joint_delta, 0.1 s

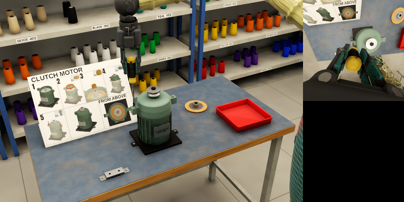R joints 117 16 69 82 118 83 105, 801 65 355, 0 0 -100, -72 -69 0, 31. Torso joints 623. Base. Camera -16 837 882, 59 -63 -52, -74 -67 -3

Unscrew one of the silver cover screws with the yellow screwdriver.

R474506536498468522242469 B500500500
